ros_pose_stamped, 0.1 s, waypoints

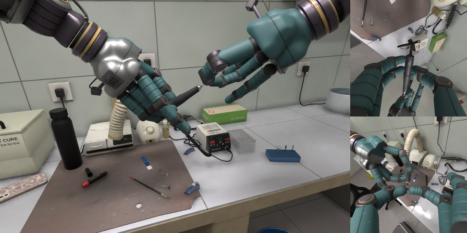R 703 11 1087, 52 65 -56, 58 -75 -32, 6, tips 0 -21 208, 37 132 228, 0 13 210, -37 132 228. L 769 104 1029, 15 -72 -67, 90 -19 40, 20, tips 0 23 232, 37 -20 234, 0 -25 233, -37 -124 232. Camera 245 223 1198, 90 -23 -38, -26 -96 -4
right_pose: {position: {x: 0.7033, y: 0.0111, z: 1.0874}, orientation: {x: -0.856, y: -0.216, z: -0.375, w: 0.284}}
right_gripper: {position: 0.0055}
right_thumb: {thumb_x: 0.0000, thumb_y: -0.0205, thumb_z: 0.2076}
right_index: {index_x: 0.0368, index_y: 0.1321, index_z: 0.2285}
right_middle: {middle_x: 0.0000, middle_y: 0.0133, middle_z: 0.2103}
right_ring: {ring_x: -0.0368, ring_y: 0.1322, ring_z: 0.2282}
left_pose: {position: {x: 0.7688, y: 0.1043, z: 1.0292}, orientation: {x: 0.754, y: 0.517, z: -0.154, w: 0.374}}
left_gripper: {position: 0.0197}
left_thumb: {thumb_x: 0.0000, thumb_y: 0.0234, thumb_z: 0.2318}
left_index: {index_x: 0.0368, index_y: -0.0200, index_z: 0.2337}
left_middle: {middle_x: 0.0000, middle_y: -0.0245, middle_z: 0.2334}
left_ring: {ring_x: -0.0368, ring_y: -0.1242, ring_z: 0.2323}

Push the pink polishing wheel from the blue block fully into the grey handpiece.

right_pose: {position: {x: 0.7053, y: 0.0136, z: 1.0857}, orientation: {x: -0.856, y: -0.215, z: -0.375, w: 0.283}}
right_gripper: {position: 0.0000}
right_thumb: {thumb_x: 0.0000, thumb_y: -0.0179, thumb_z: 0.2061}
right_index: {index_x: 0.0369, index_y: 0.1320, index_z: 0.2285}
right_middle: {middle_x: 0.0000, middle_y: 0.0102, middle_z: 0.2090}
left_pose: {position: {x: 0.7684, y: 0.1034, z: 1.0303}, orientation: {x: 0.755, y: 0.516, z: -0.158, w: 0.373}}
left_gripper: {position: 0.0055}
left_thumb: {thumb_x: 0.0000, thumb_y: -0.0012, thumb_z: 0.2213}
left_index: {index_x: 0.0369, index_y: -0.0051, index_z: 0.2278}
left_middle: {middle_x: 0.0000, middle_y: 0.0031, middle_z: 0.2209}
left_ring: {ring_x: -0.0369, ring_y: -0.1249, ring_z: 0.2324}
